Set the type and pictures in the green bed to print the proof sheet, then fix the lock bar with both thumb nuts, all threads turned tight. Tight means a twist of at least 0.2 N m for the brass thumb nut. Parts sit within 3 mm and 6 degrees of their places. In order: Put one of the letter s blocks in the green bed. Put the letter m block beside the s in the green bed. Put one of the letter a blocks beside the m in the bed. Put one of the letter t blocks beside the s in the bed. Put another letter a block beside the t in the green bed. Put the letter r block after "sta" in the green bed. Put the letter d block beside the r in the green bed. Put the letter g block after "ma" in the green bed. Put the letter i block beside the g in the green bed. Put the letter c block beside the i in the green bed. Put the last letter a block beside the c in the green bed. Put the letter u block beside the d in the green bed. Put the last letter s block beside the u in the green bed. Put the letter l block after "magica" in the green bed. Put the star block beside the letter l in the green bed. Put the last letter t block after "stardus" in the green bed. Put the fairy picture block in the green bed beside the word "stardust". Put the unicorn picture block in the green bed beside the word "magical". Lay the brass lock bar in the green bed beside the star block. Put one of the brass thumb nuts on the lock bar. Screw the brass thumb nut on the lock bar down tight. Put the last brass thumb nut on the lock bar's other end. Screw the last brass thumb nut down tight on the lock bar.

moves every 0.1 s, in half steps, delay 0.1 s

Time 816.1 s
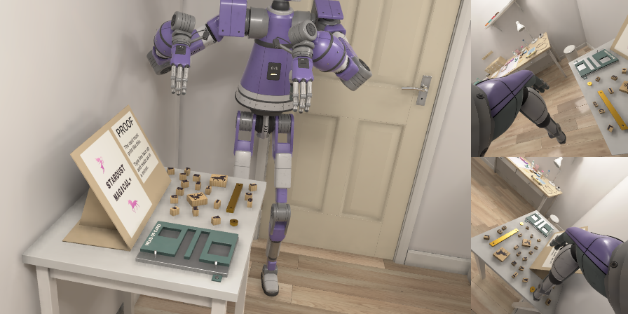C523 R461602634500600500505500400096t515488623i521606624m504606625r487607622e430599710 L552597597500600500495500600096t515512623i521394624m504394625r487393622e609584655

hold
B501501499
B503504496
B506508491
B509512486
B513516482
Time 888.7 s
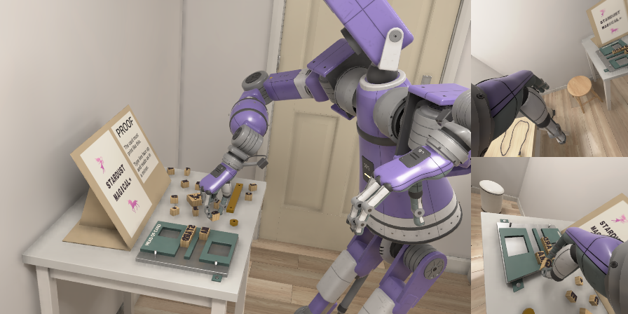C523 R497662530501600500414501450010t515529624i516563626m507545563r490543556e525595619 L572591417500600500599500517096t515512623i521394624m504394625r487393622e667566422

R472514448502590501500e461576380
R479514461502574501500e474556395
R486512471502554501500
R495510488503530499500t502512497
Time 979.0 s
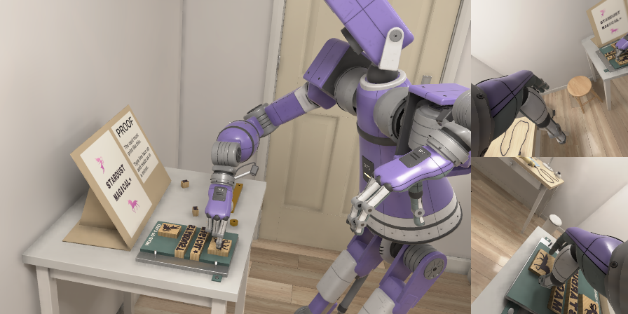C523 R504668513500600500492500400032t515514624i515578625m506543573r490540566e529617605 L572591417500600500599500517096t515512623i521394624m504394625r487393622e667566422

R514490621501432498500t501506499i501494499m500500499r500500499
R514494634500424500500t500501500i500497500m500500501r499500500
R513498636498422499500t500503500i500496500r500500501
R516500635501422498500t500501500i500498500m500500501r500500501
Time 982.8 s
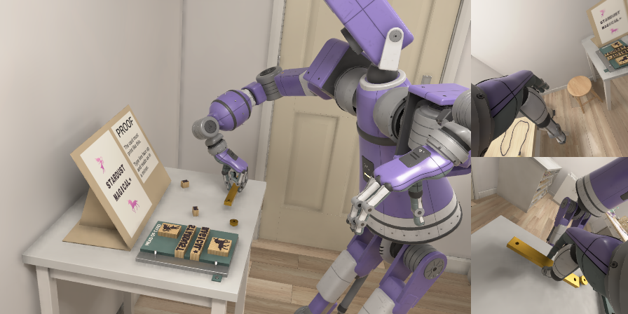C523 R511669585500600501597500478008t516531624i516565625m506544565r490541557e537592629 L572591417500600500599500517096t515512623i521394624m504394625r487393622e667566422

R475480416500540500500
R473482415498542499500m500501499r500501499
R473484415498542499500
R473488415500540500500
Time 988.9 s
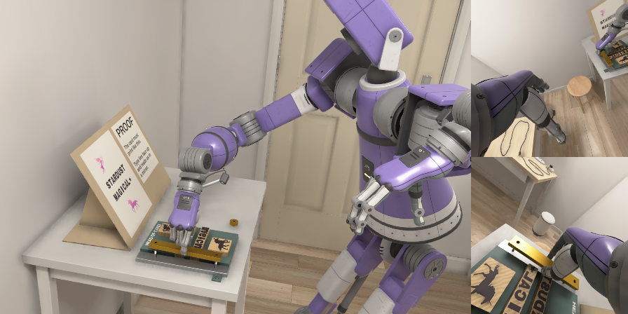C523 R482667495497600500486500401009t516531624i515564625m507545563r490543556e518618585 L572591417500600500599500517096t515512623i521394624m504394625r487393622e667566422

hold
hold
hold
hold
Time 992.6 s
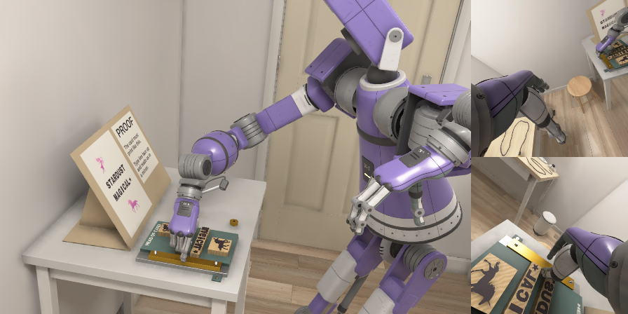C523 R482671494496600500488500401013t515528624i515567625m507544564r490542556e519619584 L572591417500600500599500517096t515512623i521394624m504394625r487393622e667566422

R499468502500500496500t500494500i500506500m500500506r500499506
R499470502499500493500m500500506r500499505
R500480500499500493500m500501505r500499504
R500492500
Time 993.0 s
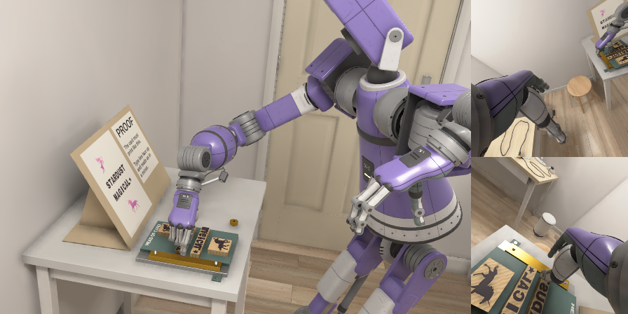C523 R482666495498600500488500401021t515522624i515573625m507543571r490541564e517617585 L572591417500600500599500517096t515512623i521394624m504394625r487393622e667566422

hold
hold
hold
Rt500496501i500505501m499500504
Rt500487502i503514502m499505522
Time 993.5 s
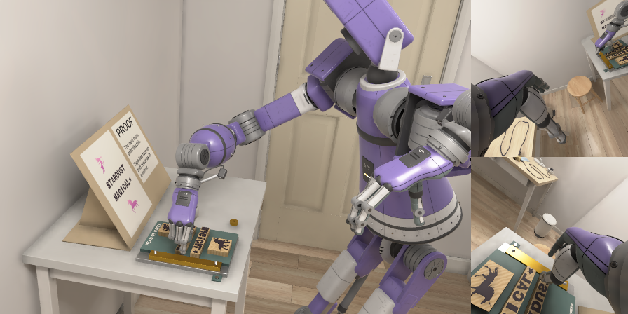C523 R482665495500600500488500401024t515520624i515575625m507543574r490540566e517617584 L572591417500600500599500517096t515512623i521394624m504394625r487393622e667566422

Rt500476501i504525500m498527543
Rt500474498i506522499m499551545
Rt500481497i506515498m498552528
Ri505508498m503536507
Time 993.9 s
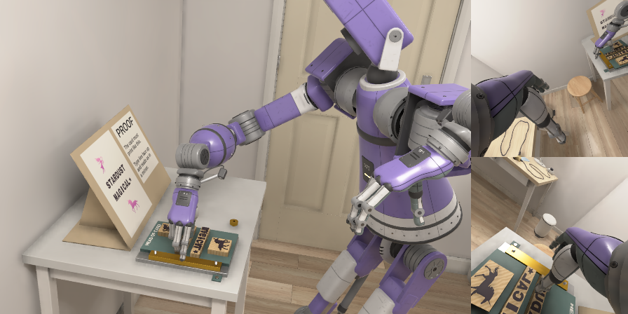C523 R482665495500600500488500401080t515494625i520601626m504578623r490540566e517617584 L572591417500600500599500517096t515512623i521394624m504394625r487393622e667566422

Rm502519500
hold
R503500504500498500500t500502501i500497501m501495500
R513500522500490500500t500508501i500491501m500488500
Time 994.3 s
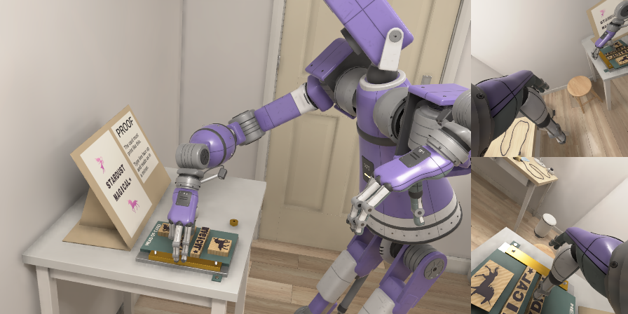C523 R482665495500600500488500401096t515488623i524605625m506606625r490540566e517617584 L572591417500600500599500517096t515512623i521394624m504394625r487393622e667566422

R526500546500482500500t500511501i500488501m500488500
R540502576500470500500t500513501i500490500m500489500
R553504596500462500500i500491499m500488500
R557508605500458500500i500491499m500488500
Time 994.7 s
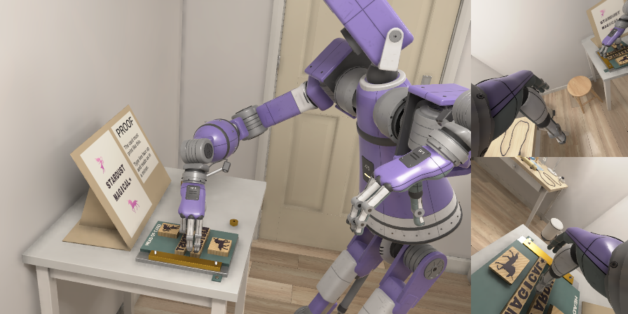C523 R489665506499600500504500400075t515501626i524591626m506590625r490540566e519615593 L572591417500600500599500517096t515512623i521394624m504394625r487393622e667566422

R557508605501458498500t500503498i500490500m500488500
R557510602501458498500t500508499i500488500m500488500
R558512603501458498500t500510500i500488500m500495500
R559516605501458498500t500511500i500495500m500496500
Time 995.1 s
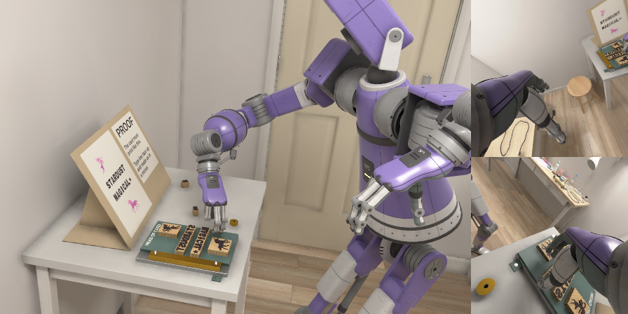C523 R501667527499600500533500406053t515508624i524578626m506575625r490540566e526610610 L572591417500600500599500517096t515512623i521394624m504394625r487393622e667566422

R557518602501458498500t500511500i500496500m500498500
R545516580501466498500t500502500m500496500
R531512555501478498500t500506499i499494499m500495499r500500498
R516508530501488498500t500503500i500499500m500500499r500500501
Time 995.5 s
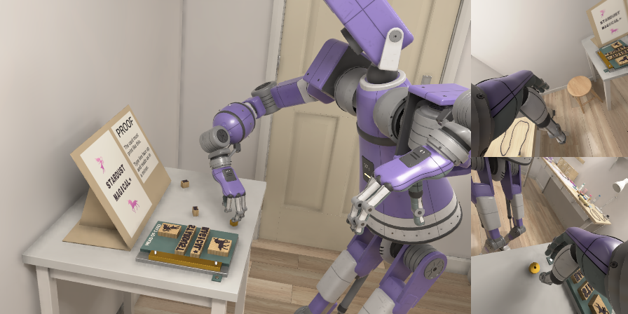C523 R511670546499600500556500417039t515518625i524572625m506571625r490540566e533603622 L573591417500600500599500517096t515512623i521394624m504394625r487393622e667566422

Rt500506499i500498499m500499499r500500501
Rt500501500i500502500m500503500
Rm500502501
R500502500i500502501
R499516502
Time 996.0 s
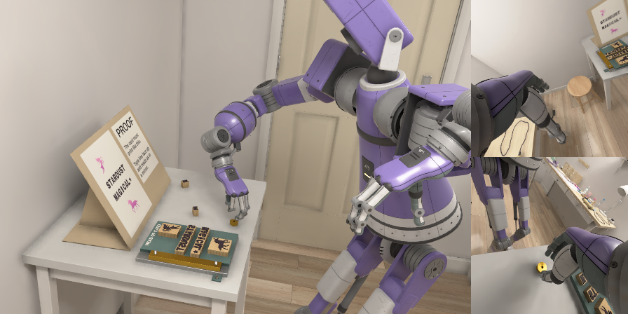C523 R512670548500600500559500419034t515522624i523571625m506572625r490540566e535602624 L572591417500600500599500517096t515512623i521394624m504394625r487393622e667566422

R499530502
R500532500
R498526499t500502501i500496500m500497500
R500516500t500504501i500494500m500495500
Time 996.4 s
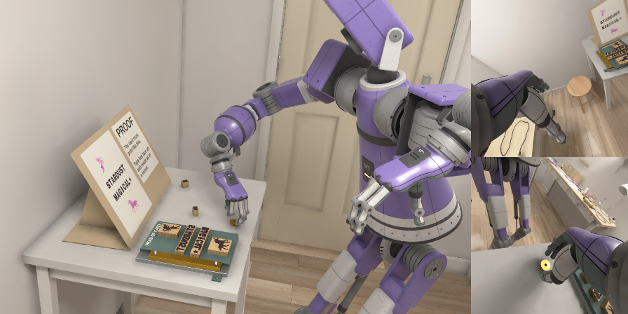C523 R512675549500600500559500419036t515522624i523572626m506573625r490540566e535604623 L572591417500600500599500517096t515512623i521394624m504394625r487393622e667566422

R499510502t500505500i500494500m500495500
Rt500506500i500494500m500495500
Rt500506500i500494500m500495500
Rt500505500i500494500m500495500
